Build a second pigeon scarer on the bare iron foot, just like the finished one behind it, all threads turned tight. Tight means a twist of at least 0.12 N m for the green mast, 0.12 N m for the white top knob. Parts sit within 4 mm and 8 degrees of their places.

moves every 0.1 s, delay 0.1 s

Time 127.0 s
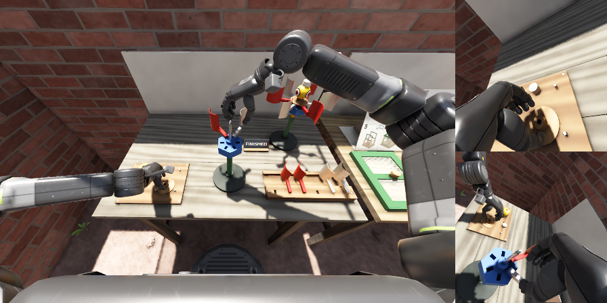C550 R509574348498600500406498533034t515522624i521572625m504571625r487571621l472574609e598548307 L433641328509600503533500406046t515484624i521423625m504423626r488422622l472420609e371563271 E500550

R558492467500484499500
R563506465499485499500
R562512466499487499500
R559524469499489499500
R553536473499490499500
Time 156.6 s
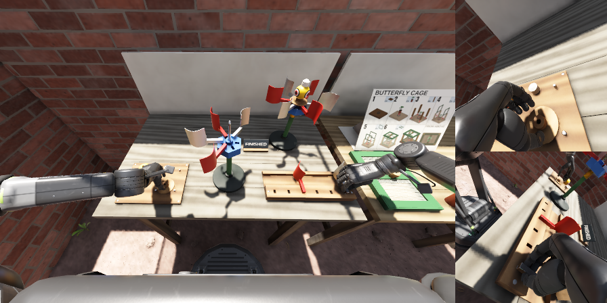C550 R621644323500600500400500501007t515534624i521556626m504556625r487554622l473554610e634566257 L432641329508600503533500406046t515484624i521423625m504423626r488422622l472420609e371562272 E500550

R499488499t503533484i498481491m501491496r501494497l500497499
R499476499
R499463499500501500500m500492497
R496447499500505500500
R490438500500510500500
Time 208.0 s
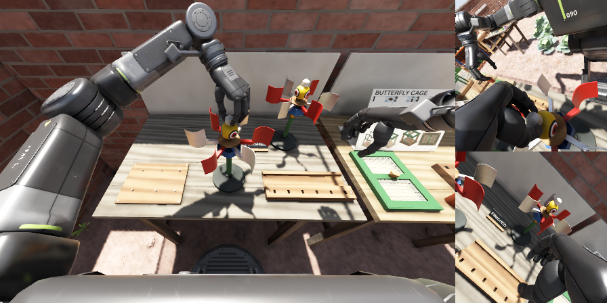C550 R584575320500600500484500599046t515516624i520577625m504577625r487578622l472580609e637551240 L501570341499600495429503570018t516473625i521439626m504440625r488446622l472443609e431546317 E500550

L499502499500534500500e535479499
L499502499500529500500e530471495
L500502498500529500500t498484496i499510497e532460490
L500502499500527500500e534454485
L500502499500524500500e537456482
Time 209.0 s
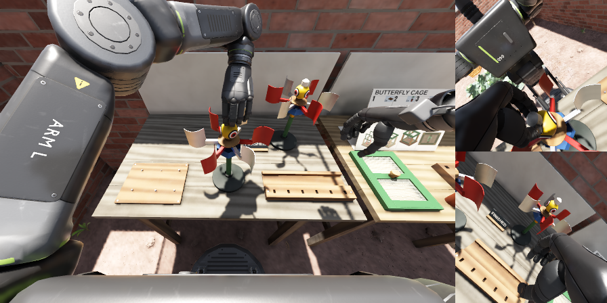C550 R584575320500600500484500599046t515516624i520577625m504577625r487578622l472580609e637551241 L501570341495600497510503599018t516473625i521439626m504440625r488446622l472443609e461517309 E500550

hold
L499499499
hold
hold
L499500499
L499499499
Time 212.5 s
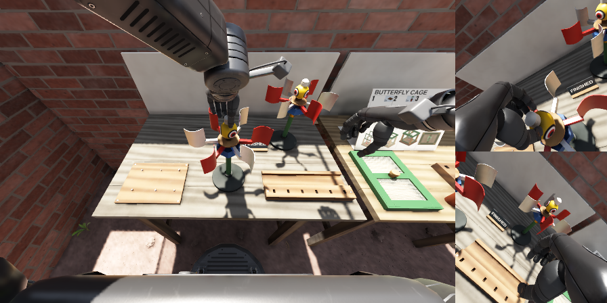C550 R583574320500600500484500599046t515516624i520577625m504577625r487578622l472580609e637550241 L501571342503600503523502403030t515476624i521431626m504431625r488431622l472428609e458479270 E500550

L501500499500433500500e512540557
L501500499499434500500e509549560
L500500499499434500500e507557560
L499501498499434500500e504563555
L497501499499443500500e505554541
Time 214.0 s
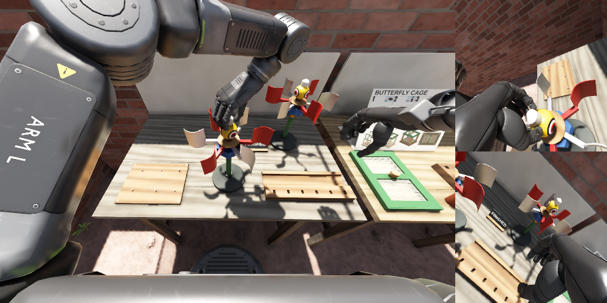C550 R583575320500600500484500599046t515516624i520577625m504577625r487578622l472580609e637550240 L501571341495600503593503536030t515476624i521431626m504431625r488431622l472428609e466511304 E500550

L498500499500504500500m500505500r500506500l500505500
L499500499500506500500t500497500i500498500m500505500r500506500l500506500
L499500499500508500500t500502500m500505500r500506500l500506500e496502502
L499499499500515500500m500505500r500505500l500506500e491504505
L498500499500524500500t500496499i499505499m500500499r500502500l500503500e484506508
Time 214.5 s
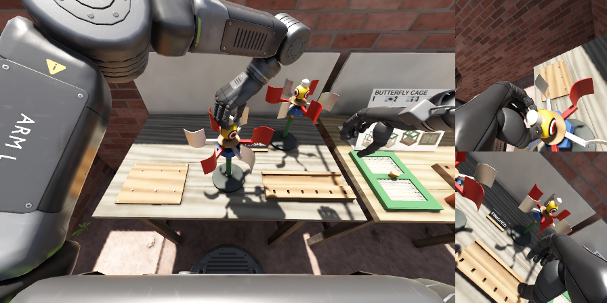C550 R583575320500600500484500599046t515516624i520577625m504577625r487578622l472580609e637551241 L501571341496600503596503529022t516473624i522434625m504438626r488440622l472437609e465510304 E500550

L498500499500540500500t500491499i499507499m500500499e472509512
L498500500500553500500t500490498i499507499m500501499e463506511
L499499500500562499500t500491498i500507499e460490500
L498499500500565499500t500490498i500508498m501503499
L498499499500566500500t501489497
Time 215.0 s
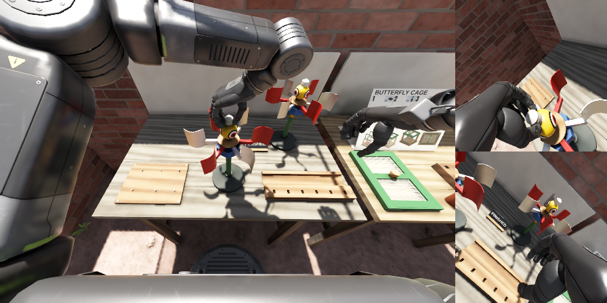C550 R583574320500600500484500599046t515516624i520577625m504577625r487578622l472580609e637550241 L500571341499600505593503464019t515471624i521435626m504439625r488442622l472440609e451511307 E500550

L499499499500565500500t502488497i500509498
L499500500500565500500
L499500500500566500500t501491498i500508498
L499500500500565500500e437524495
L499500500500563500500t501490497i499509497
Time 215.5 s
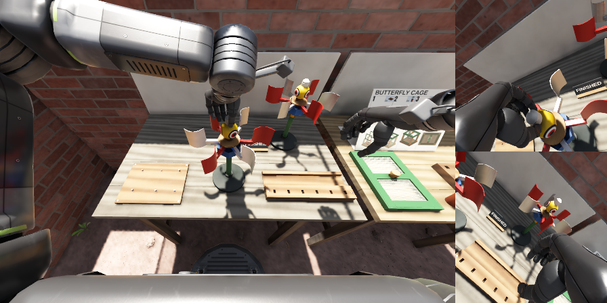C550 R584574320500600500484500599046t515516624i520577625m504577625r487578622l472580609e637551240 L501571341503600503514503401019t515471624i521435626m504439625r488442622l472440609e424512305 E500550

L500499499500559500500t502489497
L500500499500555499500
L499499499500552499500
L500499499500551499500
L500499499500551500500e503547515
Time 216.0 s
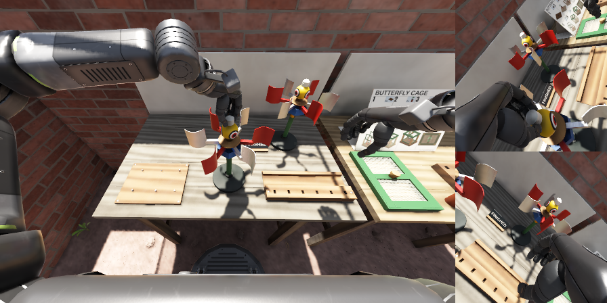C550 R584575320500600500484500599046t515516624i520577625m504577625r487578622l472580609e638551240 L501571341505600499429503429019t515471624i521435626m504439625r488442622l472440609e405527304 E500550

L500499499500554500500e517560522
L499500499500558500500
L499500499500563500500
L500499499500565500500
L500499498500566500500e561500518
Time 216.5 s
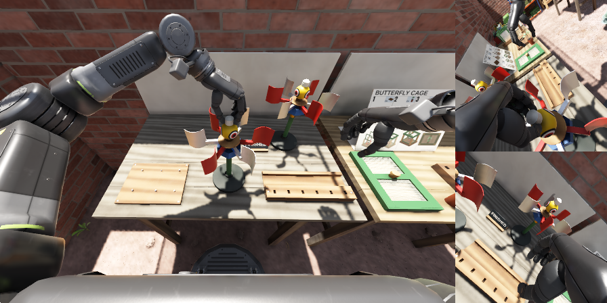C550 R584575320500600500484500599046t515516624i520577625m504577625r487578622l472580609e637551240 L501571341502600495401503510019t516471624i521435625m504439625r488442622l472440609e413547312 E500550

L499500498500566500500e565488514
L499499498501558500500e558476508
L499499498501545500500e546474503
L498499499501534500500e534479499
L498500499500529500500t500493498i500507498m499501500e530477496
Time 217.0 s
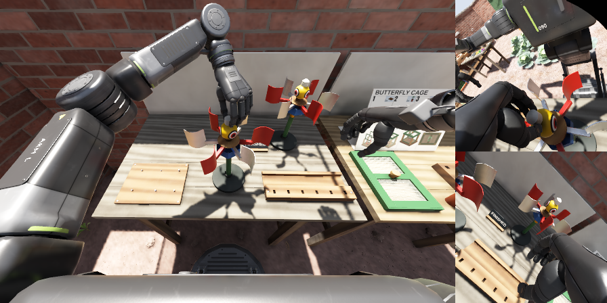C550 R583575320500600500484500599046t515516624i520577625m504577625r487578622l472580609e637551240 L501571341498600495450503587019t516471624i521436625m504439625r488442622l472440609e438542317 E500550

L499500499500528500500e532465493
L499500499500526500500e533456488
L499499499501524500500t500492498e535455484
L498500499501521500500e537459481
L498499500501514500500
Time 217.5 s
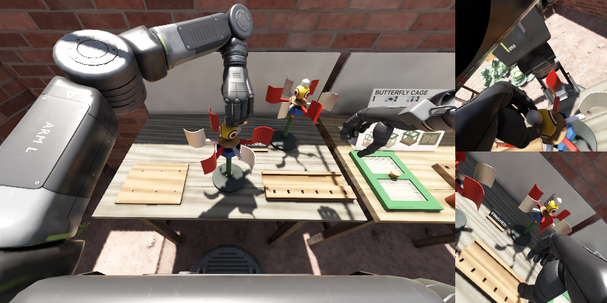C550 R583575320500600500484500599046t515516624i520577625m504577625r487578622l472580609e637550240 L501571341496600496492504600019t516471624i521436625m503439625r488442622l472440609e452526314 E500550

Le516488492
L497500500500502500500
hold
hold
L498499500500499500500t500496499i500504499m500501500
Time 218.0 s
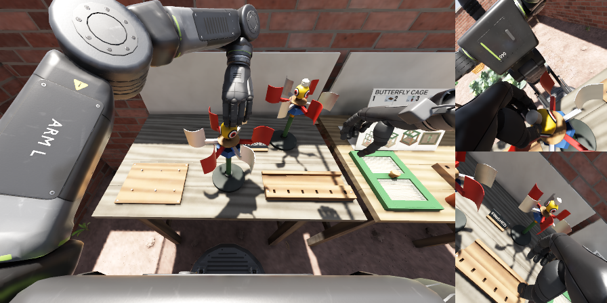C550 R583574320500600500484500599046t515516624i520577625m504577625r487578622l472580609e637550241 L501571341496600497505503600019t516471624i521435625m503439625r488442622l472440609e459519310 E500550

L498499500500498500500t500499500i500501500m500501500
L498499500500496500500t500501500i500499500m500499500r500499500l500499500e496504503
L498500499500493500500t500502500i500499500m500498500r500498500l500498500e492505504
L498500499500485500500t501502500i500498500m500498500r500497500l500497500e483506506
L498500499500474500500t501503500i500498500m500497500r500496500l500496500e471507507
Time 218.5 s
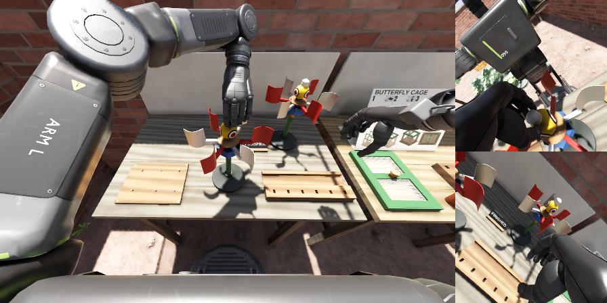C550 R583574320500600500484500599046t515516624i520577625m504577625r487578622l472580609e637550241 L501571341496600497500503600022t515472624i521433626m503437626r488441622l472439609e457520311 E500550

L498499500500458500500i500497500m500497500r500496500l500496500e450511508
L497500499500445500500m500495500r500495500l500496500e431518507
L496499498500436500500t499501500r500492500l500492500e420525503
L497498498501434499500m501497500e421522494
L498497498501433499500
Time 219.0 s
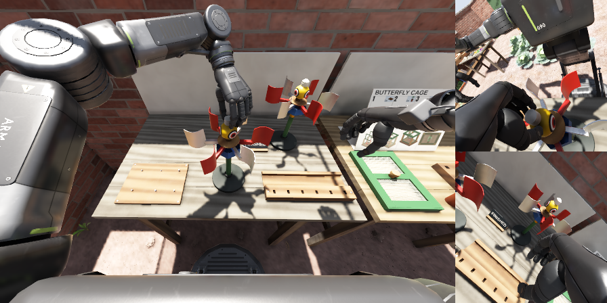C550 R583575320500600500484500599046t515516624i520577625m504577625r487578622l472580609e637550240 L500572341497600495437502578029t516475624i521430626m503432626r488434622l472433610e433526313 E500550

L499497498501435499500
L499498497500437499500e457469470
L500499497500440499500i500501500l501500500
L499499497501444499500e490444465
L499499497501449499500
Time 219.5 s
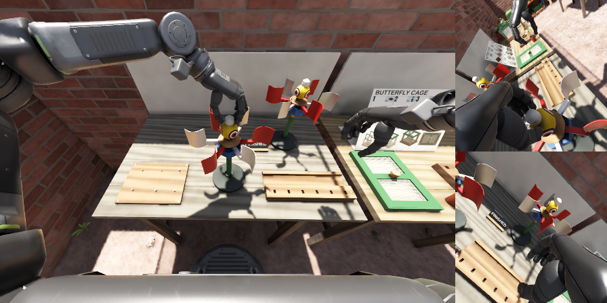C550 R584574320500600500484500599046t515516624i520577625m504577625r487578622l472580609e637551240 L501571341502600496401502486030t515476624i521430626m504431626r488430622l472428610e409520303 E500550

L499499498501452499500e530428459
L500500498500453500500
L499499498500453500500e574427448
L499498498500451500500
L498498499500447499500e589459450
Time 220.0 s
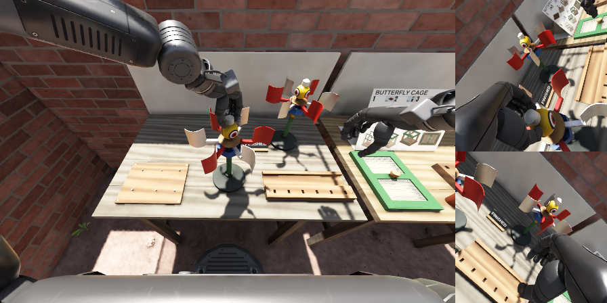C550 R584574320500600500484500599046t515516624i520577625m504577625r487578622l472580609e637551240 L501571340504600500439502420030t515476624i521431626m504431626r488430622l473428609e424488284 E500550

L499499500500443500500e570482471
L499500500500438500500e545502499
L500499501501436500500e527516525
L499500501501434499500e520527542
L500500501500434499500i500500499e518537552
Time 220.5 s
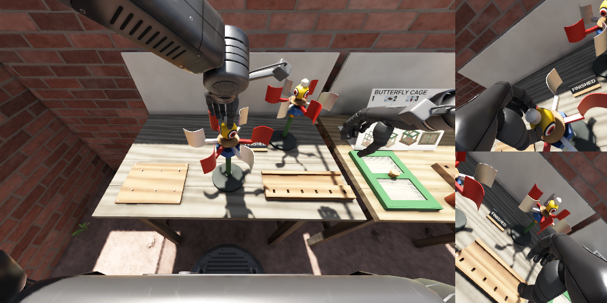C550 R583574320500600500484500599046t515516624i520577625m504577625r487578622l472580609e637550241 L500571341503600504527503404030t515476624i521431626m504431626r488430622l473428609e452480275 E500550

L501500500500433499500e517547557
L502500500499434500500e516557558
L501500500499434500500e513564555
L499501501499436500500e515560543
L497502500499444500500e519537521
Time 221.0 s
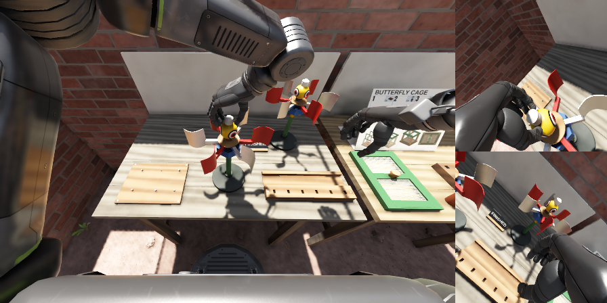C550 R583574320500600500484500599046t515516624i520577625m504577625r487578622l472580609e637550241 L501570341498600506597503476030t515476624i521431625m504431626r488430622l473428609e459501299 E500550

L497501500499457500500e522515503
L499499499500475499500
hold
L499499499500498499500
hold
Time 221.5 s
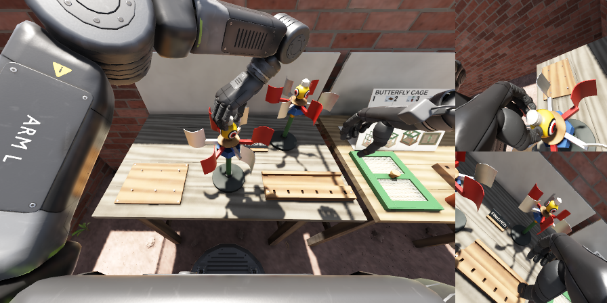C550 R583575320500600500484500599046t515516624i520577625m504577625r487578622l472580609e637550241 L501571341496600503593503536030t515476624i521431625m504431626r488430622l473428609e465511304 E500550

L498500500
hold
Lt500499500m500503499r500503500l500502500
L499499499500501500500t500496500i500503500m500506499r500506500l500505500
L499499499500502500500
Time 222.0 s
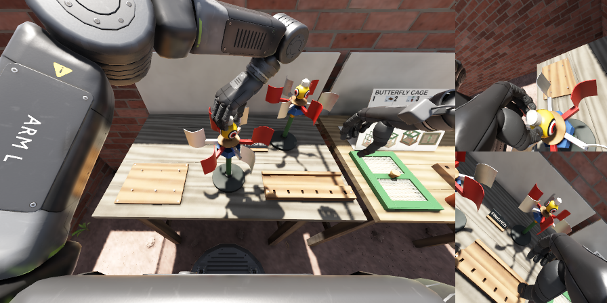C550 R583575320500600500484500599046t515516624i520577625m504577625r487578622l472580609e637550240 L501571341496600503593503536030t515476624i521431625m504431626r488430622l473428610e465511304 E500550

L499499499500503500500t500496500i500503500m500505500r500506500l500505500
L499499499500504500500t500497500i500503500m500504500r500506500l500505500
L498499499500505500500t499500500i500503500m500504500r500506500l500506500
L498499499500508500500i500499500m500499500r500502500l500504500e497501502
L499499499500514500500t500495499i500501500m500500499l500501500e492502504
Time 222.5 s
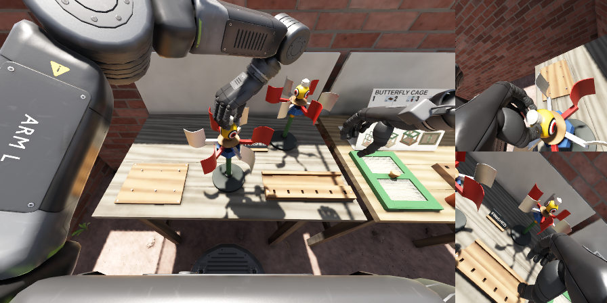C550 R583575320500600500484500599046t515516624i520577625m504577625r487578622l472580609e637550241 L501571341496600503595503531021t515472624i521434625m504438625r488440622l473437610e465510304 E500550

L499500499500522500500t501488497i500503499m500501499e485504506
L498500499500538500500t501486496i500507498m500504499e473508511
L498500499500553499500t500490497i500506498e463507511
L498499500500563499500t500492498r500501500l500501500e458491501
L497499500500566499500t500491498i499506499e456482493
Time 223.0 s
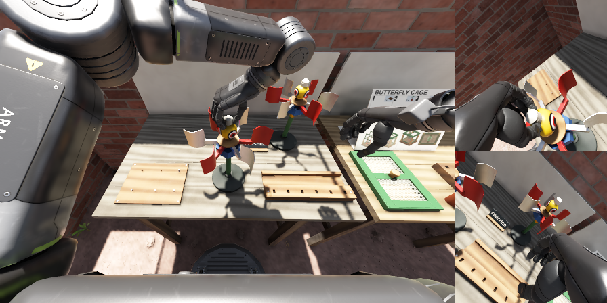C550 R583575320500600500484500599046t515516624i520577625m504577625r487578622l472580609e636550241 L500571341497600504599503486018t516470624i521434625m504438625r488440622l473438610e455512307 E500550

L498499499501566500500t500489498i499507499m500504499
L499499499500567500500t501487497
L499500500500566500500i500508498m501505498r500501500l500501500
L498500501500566500500t500490497i500508498m501505498
L498500500500565500500t500492497i500507498
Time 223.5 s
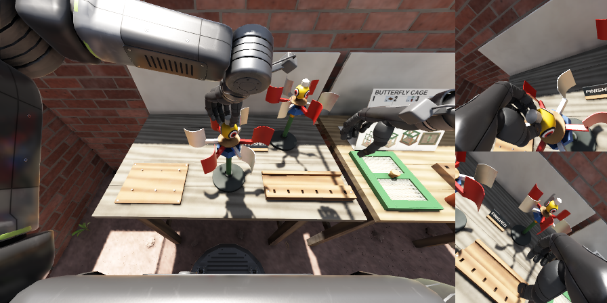C550 R583574320500600500484500599046t515516624i520577625m504577625r487578622l472580609e637551241 L501571341503600504535503406018t515469624i521434625m504438625r488441622l472439610e430509305 E500550

L499500500500564500500t500489497i500507498
L500500500500560500500t500490497e454531495
L500499500500556499500t500489497
L499499499500553499500t500487496i499507498
L500499499500551499500t501488497e488541508
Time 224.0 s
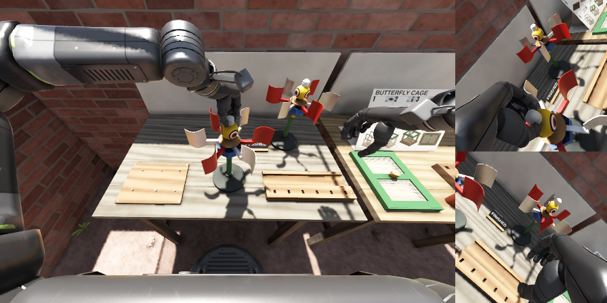C550 R584574320500600500484500599046t515516624i520577625m504577625r487578622l472580609e638551240 L501571341504600500441502419018t515470624i521435625m504439625r488442622l472440610e407523303 E500550

L500499499500550500500t501489497e500547514
L500500499500551500500t501488497
L499500499500555500500t501487496
L499499499500558500500
L500499499500562500500
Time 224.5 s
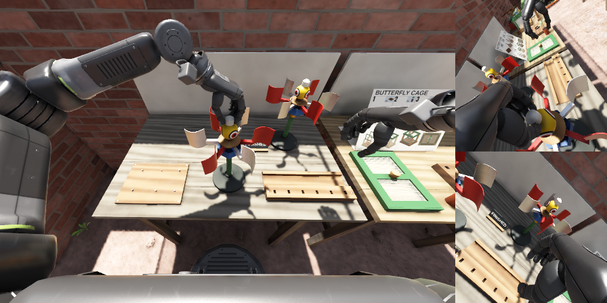C550 R584575320500600500484500599046t515516624i520577625m504577625r487578622l472580609e638551240 L501571341503600496401502488018t515470624i521435625m504439625r488442622l472440610e408541309 E500550

L500500499500566500500t501490498i500506499
L500500498500567499500e567499517
L499500498500563499500t501489497i500507498e564485510
L499499498501550500500t500487496i500507498e553479505
L498499498501537501500e539479500
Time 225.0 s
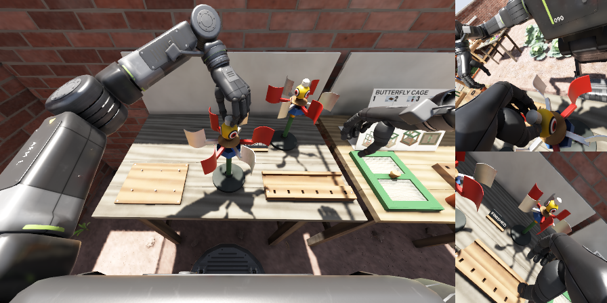C550 R584574320500600500484500599046t515516624i520577625m504577625r487578622l472580609e637551240 L501571341499600494438504578018t515471624i521435625m504439625r488442622l472440610e433544317 E500550

L498500498501530501500t500486496e532475497
L498500498501528501500e530463492
L499500498501527501500t501486496e533455487
L499500498501524501500e535454483
L498500499501522501500e540458479
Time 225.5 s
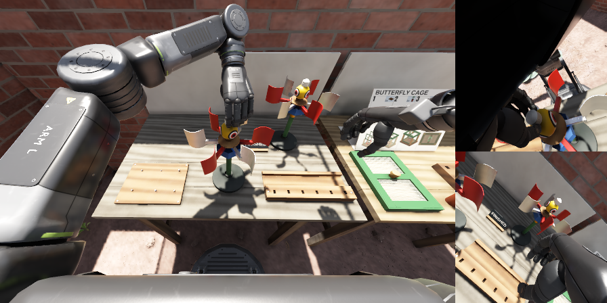C550 R583575320500600500484500599046t515516624i520577625m504577625r487578622l472580609e637550240 L501571341497600495486504599018t515471624i521436625m504439625r488442622l472440610e449531315 E500550

L497499499501517500500e537466480
L497499500502511500500
hold
hold
hold
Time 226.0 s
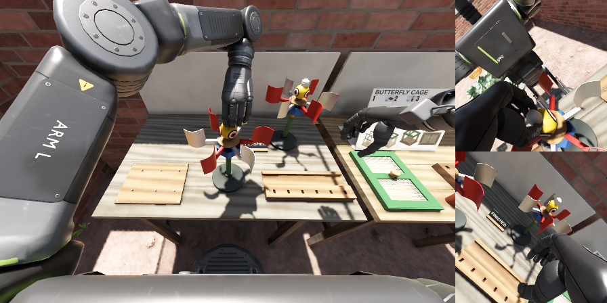C550 R583574320500600500484500599046t515516624i520577625m504577625r487578622l472580609e637550240 L501571341497600497511503599018t516471624i522435625m504440625r488442622l472440610e461518309 E500550

Lt499490498i499505499m500503499
Lt500491498
hold
L496500499
hold
hold
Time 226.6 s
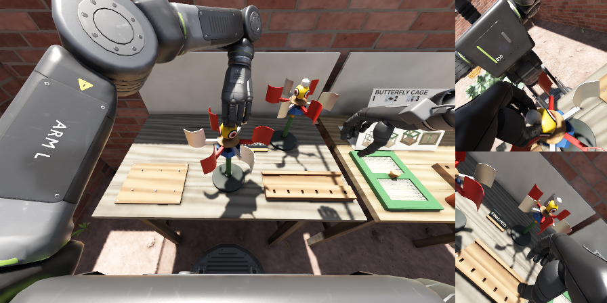C550 R583574320500600500484500599046t515516624i520577625m504577625r487578622l472580609e637550241 L501571341496600498510503599019t515470624i521435625m504439625r488442622l472440610e461517309 E500550

L498499499t500488497i500506498
hold
hold
Lt501489497
L499499499
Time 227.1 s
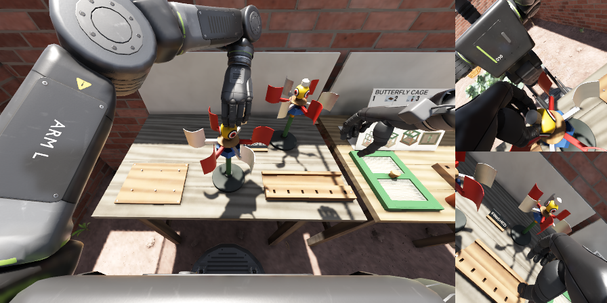C550 R583574320500600500484500599046t515516624i520577625m504577625r487578622l472580609e637550241 L501571341496600498510503599018t515470624i521435625m504439625r488442622l472440610e461517309 E500550

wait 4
L497499499500499500500t500494498i500503499m500502499
L496500499500498500500t500499500i500501500m500501500
L496500499500496500500t500501500i500499500m500499500r500499500l500499500e494503503
L497500499500494500500t500501500i500498500m500498500r500498500l500498500e492505504
L497500499500485500500t501502500i500497500m500497500r500497500l500497500e484506507
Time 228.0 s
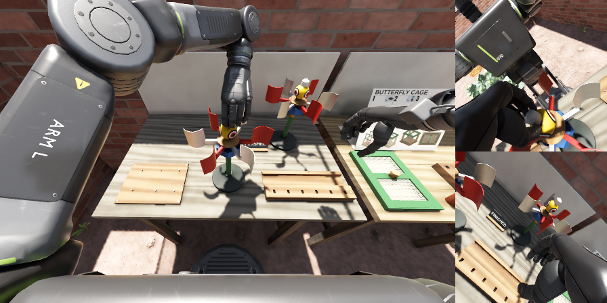C550 R583574320500600500484500599046t515516624i520577625m504577625r487578622l472580609e637550241 L500571341496600498508503600021t514472624i521434625m503438625r488442622l472440610e460517309 E500550

L497500499500474500500t501502500i500497500m500497500r500496500l500496500e472507508
L498500499500457500500t501504500m500496500r500496500l500496500e450509509
L498500498500444500500t500503500i499500500e431514508
L498498498500435500500i500501500m500497500r500497500l500497500e419520504
L498498498500433499500i500501500m500498500r500493500l500493500e419523497
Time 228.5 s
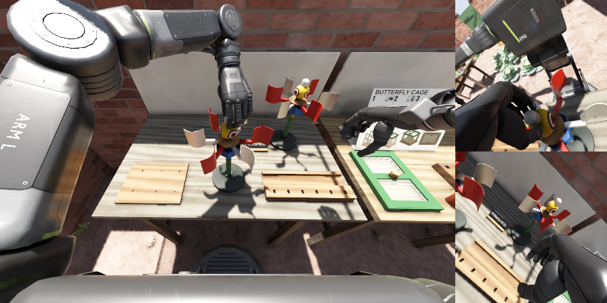C550 R583574320500600500484500599046t515516624i520577625m504577625r487578622l472580609e637550240 L500572341496600496459502591029t515476624i521431625m503433625r488437622l472434610e442521312 E500550

L500497498501433499500i500499500l500494500e427513487
L500497498501433499500i500499500
L501497497501436499500e455471470
L501498498501437499500t500499500
L500499498501441499500e493439461
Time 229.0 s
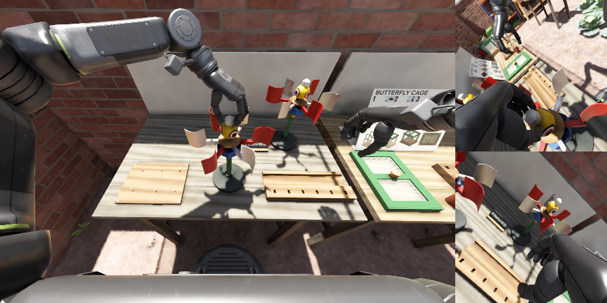C550 R584574320500600500484500599046t515516624i520577625m504577625r487578622l472580609e638551240 L501571341501600496400501509030t515476624i521431625m503431625r488430622l472428610e412523306 E500550

L500499498501445499500
L500500498500448499500e544419450
L500499498500448499500
L499499499500448500500
L498498500501450500500e597450440
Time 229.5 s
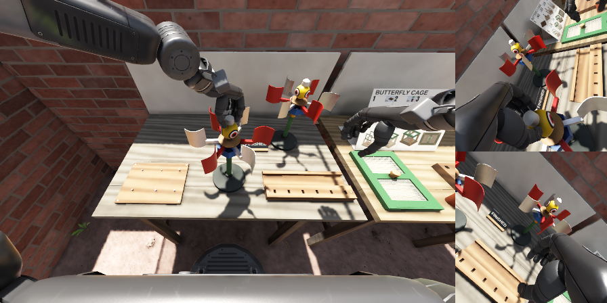C550 R584574320500600500484500599046t515516624i520577625m504577625r487578622l472580609e638551240 L502572340505600498430502429030t515475624i521431625m503431625r488430622l472428610e423490286 E500550

L498498501501454500500e579474456
L497499501501457500500e555490474
L497500501500455500500e538500490
L498500501500447499500e527508508
L500500501500439499500e521517527
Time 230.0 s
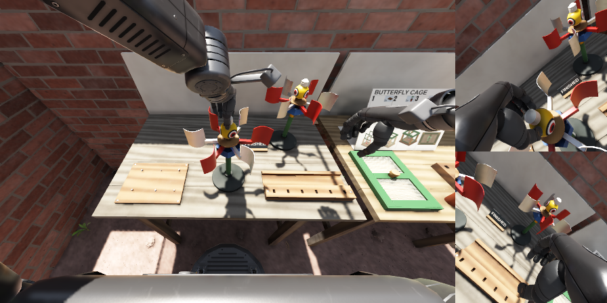C550 R583574320500600500484500599046t515516624i520577625m504577625r487578622l472580609e637550241 L500571341504600503497503400030t515475624i521431625m503431625r488430622l472428610e454477268 E500550

L501500501500435500500e516526544
L501500501500434500500e513536555
L501500500500433500500e510545560
L499500500500433499500e508554561
L498501499499433499500e505562559
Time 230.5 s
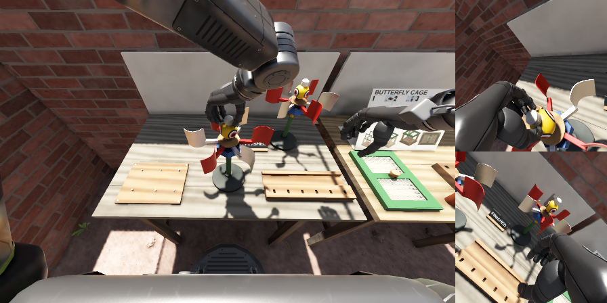C550 R583574320500600500484500599046t515516624i520577625m504577625r487578622l472580609e637551241 L501571341500600506583504444030t515475624i521431625m503431625r488430622l472428610e461489286 E500550

L497501499499437499500e503562551
L497501499498449500500
L497500500499464500500e512522512
L499500499499481500500
hold
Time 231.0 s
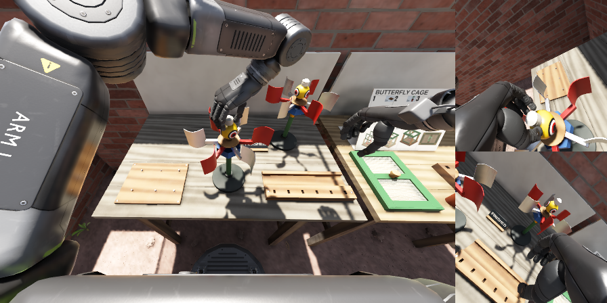C550 R583574320500600500484500599046t515516624i520577625m504577625r487578622l472580609e637550240 L500571341495600503595503530030t515475624i521431625m503431625r488430622l472428610e464511304 E500550

hold
L498500499500500499500
hold
hold
hold
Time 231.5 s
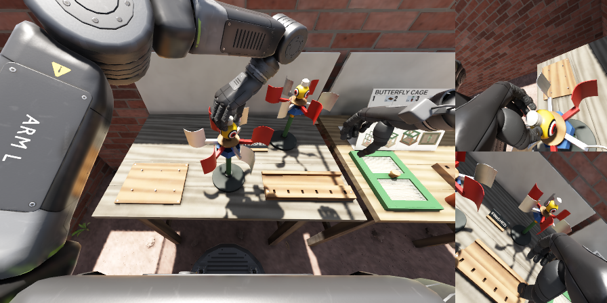C550 R583574320500600500484500599046t515516624i520577625m504577625r487578622l472580609e637550241 L500571341496600503593503536030t515475624i521431625m503431625r488430622l472428610e465511304 E500550

hold
L500499499
L500499499
L500499499
hold
hold
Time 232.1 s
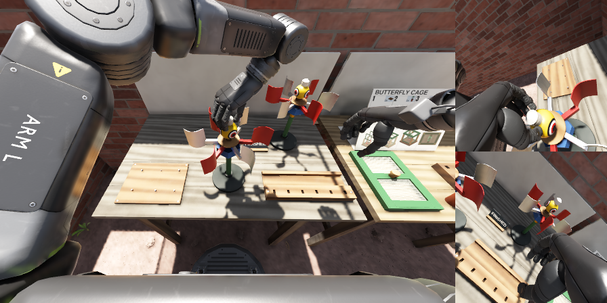C550 R583574320500600500484500599046t515516624i520577625m504577625r487578622l472580609e637550241 L501571341496600503593503536030t515475624i521431625m503431625r488430622l472428610e465511304 E500550

L499499499500501500500t500498500i500501500m501502500r500503500l500502500
L499499499500502500500t500495500i500504500m501505500r500506500l500505500
L499499499500503500500
L499499500500504500500t500495500i500504500m500505500r500506499l500505500
L498499500500505500500t500501500i500499500m500505500r500506499l500506500
L498499499500508500500t500501500m500505500r500506500l500506500e496501502
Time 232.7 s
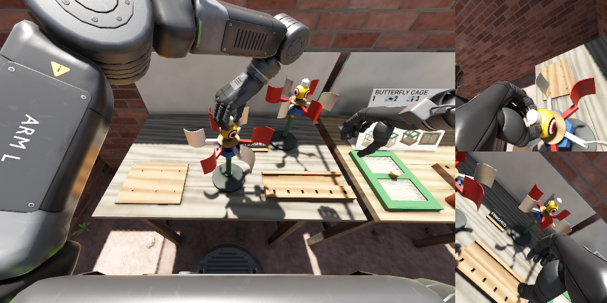C550 R583574320500600500484500599046t515516624i520577625m504577625r487578622l472580609e637550241 L501571341496600503595503532021t515472625i521434625m504437625r488437622l472434610e465511304 E500550

L498499499500515500500t500497499i500502499m500500499r500503500e491502504
L498500499500524500500t501491498i500505499m500500499e484505507
L498500499500540500500e472509512
L498500499500554499500t500492498m500501499e462506511
L498499499500563499500t500491498i500504499m500502499e459489500
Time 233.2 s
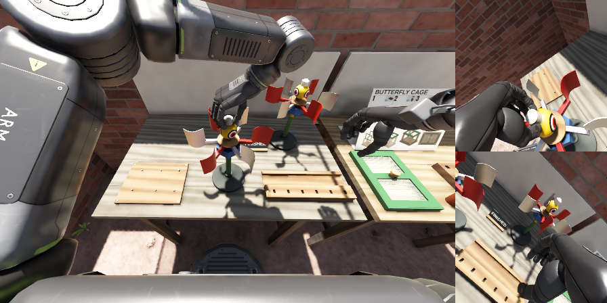C550 R583574320500600500484500599046t515516624i520577625m504577625r487578622l472580609e637551241 L500571341497600504600503493020t516471624i521434625m504438625r488441621l472439610e458512306 E500550

L498499499500566500500t500490498i500506499m500503499
L498499499500566500500t500489497
L498500500500566500500t500487496i499507498
L498500500500566500500t500487496i499508498m500504499
L498500500500567500500
